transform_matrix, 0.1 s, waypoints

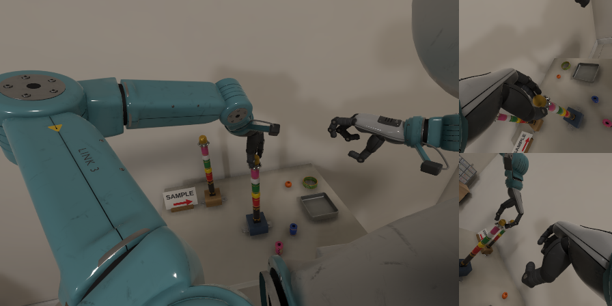R 486 -77 312, 44 43 -79, 55 56 62, 30, tips 16 16 107, 16 78 107, 6 44 74. L 523 133 282, -1 0 -100, -92 40 2, 30, tips 15 -24 125, 24 -70 125, 7 -69 125. Base. Camera 23 213 635, 84 -3 -55, -9 -99 -9
right matrix: -0.709 0.551 0.439 0.486 0.705 0.561 0.434 -0.077 -0.007 0.618 -0.786 0.312; gripper: 0.030; thumb: 0.016 0.016 0.107; index: 0.016 0.078 0.107; middle: 0.006 0.044 0.074
left matrix: -0.403 -0.915 -0.015 0.523 -0.915 0.403 0.005 0.133 0.002 0.016 -1.000 0.282; gripper: 0.030; thumb: 0.015 -0.024 0.125; index: 0.024 -0.070 0.125; middle: 0.007 -0.069 0.125
base: 0.000 0.000 0.000

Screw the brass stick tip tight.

right matrix: -0.709 0.552 0.439 0.486 0.705 0.561 0.434 -0.077 -0.007 0.617 -0.787 0.312; middle: 0.006 0.044 0.073
left matrix: 0.048 -0.999 -0.013 0.523 -0.999 -0.048 -0.001 0.132 0.001 0.013 -1.000 0.283; gripper: 0.031
base: -0.001 0.000 0.000
